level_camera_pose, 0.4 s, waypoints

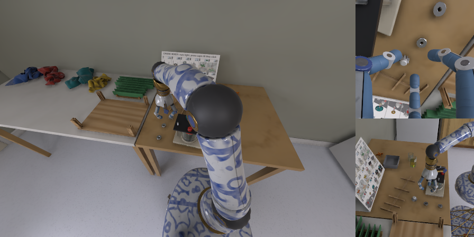R -66 494 440, -1 100 2, -94 -1 33, 47, tips 0 -32 146, 27 16 146, -28 16 146. Base. Camera 624, 0 77 63, 100 0 0
R483623360499600502406499533047t500500500i500500500m500500500 B500500500

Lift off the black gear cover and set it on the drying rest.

R504609356500600502416498554089t500479500i518511500m482511500
